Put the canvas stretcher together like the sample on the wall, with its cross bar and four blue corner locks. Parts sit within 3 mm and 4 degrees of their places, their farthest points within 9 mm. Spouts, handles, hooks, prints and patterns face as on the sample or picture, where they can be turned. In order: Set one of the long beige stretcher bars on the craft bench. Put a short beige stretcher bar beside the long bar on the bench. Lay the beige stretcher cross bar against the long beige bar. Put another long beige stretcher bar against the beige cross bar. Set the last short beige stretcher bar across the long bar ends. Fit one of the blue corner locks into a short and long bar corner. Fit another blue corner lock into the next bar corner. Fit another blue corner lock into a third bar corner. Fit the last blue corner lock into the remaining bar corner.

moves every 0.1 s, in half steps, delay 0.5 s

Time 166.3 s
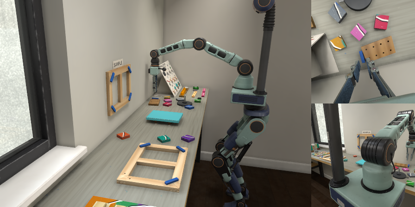C517 R500617754500600500478500403023e580527726

R500510500
R500522500
R503542501
R504554502
R504552502
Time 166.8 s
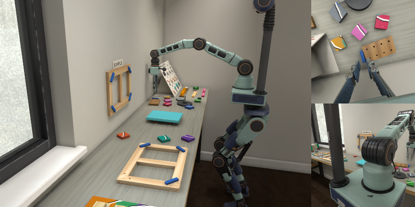C517 R500617755500600500478500403023e580527727

R501540502
R502530499
R500522500
R500512500
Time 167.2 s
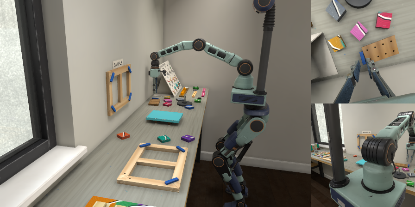C517 R500624755500600500478500403023e579528727

hold
hold
R502502499500500500484
R500504500
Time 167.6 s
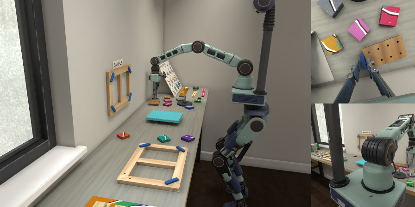C517 R500632755500600500478500403023e578532728

hold
hold
hold
hold
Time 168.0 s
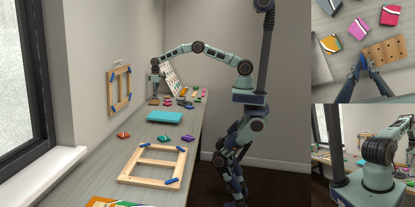C517 R500632755500600500478500403023e578533728

hold
hold
hold
hold
